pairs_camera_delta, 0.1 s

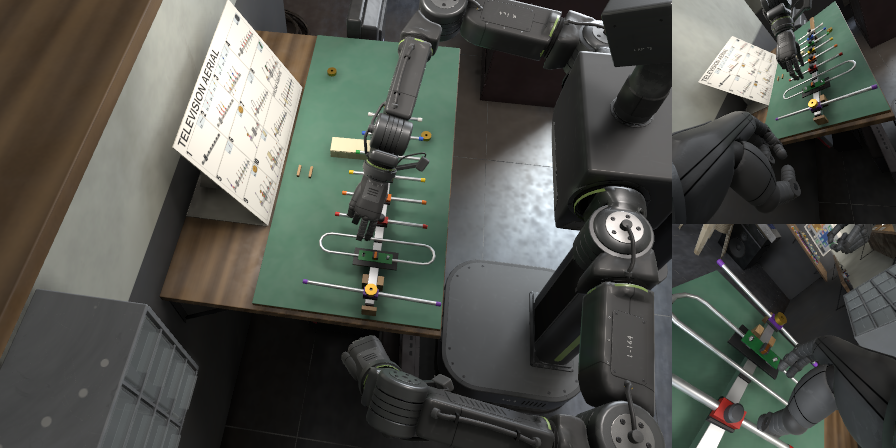R 66 -2 1187, -12 46 88, -29 83 -48, 52, tips 13 7 105, 20 71 105, 5 71 105, -8 34 55, -18 33 50. L 60 236 939, 3 50 87, 36 80 -47, 3, tips 15 -28 91, 15 -51 92, 5 -37 62, -9 -34 56, -18 -33 50. Base. Camera 1122, -2 -50 -87

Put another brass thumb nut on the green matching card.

R: position x=-9 y=-54 z=+31 rotation rx=-0.6 ry=+3.4 rz=+3.3 grip=-16 thumb thumb_x=+1 thumb_y=+12 thumb_z=-1 index index_x=-1 index_y=-8 index_z=-1 middle middle_x=+0 middle_y=-7 middle_z=+0 ring ring_x=+0 ring_y=+0 ring_z=+0 little little_x=+0 little_y=+0 little_z=+0 | L: position x=+0 y=+0 z=+0 thumb thumb_x=+0 thumb_y=+0 thumb_z=+0 index index_x=+0 index_y=+0 index_z=+0 middle middle_x=+0 middle_y=+1 middle_z=+0 ring ring_x=+0 ring_y=+0 ring_z=+0 little little_x=+0 little_y=+0 little_z=+0 | base forward=+0 left=+0 turn_left=+0.0
